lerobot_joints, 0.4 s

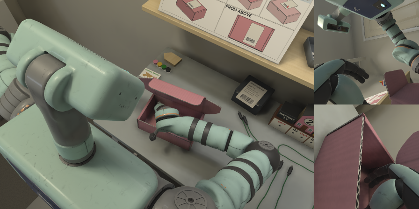R joints 70 32 -85 117 42 -78 65, 404 38 819, 32 -14 -94, 46 89 3, 62, tips 12 2 105, 18 76 105, 3 76 105. L joints 44 88 -78 121 19 74 -41, 368 182 995, 60 -79 -12, 44 45 -78, 62, tips 13 -2 105, 17 -77 105, 4 -77 106. Torso joints 232. Base. Camera -15 -226 1653, 45 32 -83, 59 -81 0
{"right_j1.pos": 70.0, "right_j2.pos": 32.1, "right_j3.pos": -84.9, "right_j4.pos": 116.7, "right_j5.pos": 42.4, "right_j6.pos": -77.8, "right_j7.pos": 65.1, "right_grip.pos": 77, "right_thumb_x.pos": 12.5, "right_thumb_y.pos": 2.0, "right_thumb_z.pos": 104.7, "right_index_x.pos": 18.0, "right_index_y.pos": 76.3, "right_index_z.pos": 105.4, "right_middle_x.pos": 3.2, "right_middle_y.pos": 76.2, "right_middle_z.pos": 105.1, "left_j1.pos": 44.0, "left_j2.pos": 87.7, "left_j3.pos": -77.7, "left_j4.pos": 120.7, "left_j5.pos": 18.6, "left_j6.pos": 74.2, "left_j7.pos": -40.9, "left_grip.pos": 77, "left_thumb_x.pos": 12.9, "left_thumb_y.pos": -2.1, "left_thumb_z.pos": 104.8, "left_index_x.pos": 17.3, "left_index_y.pos": -76.5, "left_index_z.pos": 105.1, "left_middle_x.pos": 3.7, "left_middle_y.pos": -77.1, "left_middle_z.pos": 105.5, "t1.pos": 232.1, "forward.pos": 0.0, "left.pos": 0.0, "turn_left.pos": 0.0}

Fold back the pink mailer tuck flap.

{"right_j1.pos": 70.2, "right_j2.pos": 32.1, "right_j3.pos": -85.1, "right_j4.pos": 116.6, "right_j5.pos": 42.2, "right_j6.pos": -77.4, "right_j7.pos": 65.3, "right_grip.pos": 76, "right_thumb_x.pos": 12.5, "right_thumb_y.pos": 1.5, "right_thumb_z.pos": 104.6, "right_index_x.pos": 17.6, "right_index_y.pos": 75.6, "right_index_z.pos": 105.3, "right_middle_x.pos": 3.2, "right_middle_y.pos": 76.1, "right_middle_z.pos": 105.1, "left_j1.pos": 43.9, "left_j2.pos": 87.7, "left_j3.pos": -77.8, "left_j4.pos": 120.6, "left_j5.pos": 18.5, "left_j6.pos": 74.3, "left_j7.pos": -40.9, "left_grip.pos": 77, "left_thumb_x.pos": 12.5, "left_thumb_y.pos": -1.7, "left_thumb_z.pos": 104.7, "left_index_x.pos": 18.0, "left_index_y.pos": -76.9, "left_index_z.pos": 104.8, "left_middle_x.pos": 3.8, "left_middle_y.pos": -77.2, "left_middle_z.pos": 105.5, "t1.pos": 231.9, "forward.pos": 0.1, "left.pos": 0.0, "turn_left.pos": 0.0}
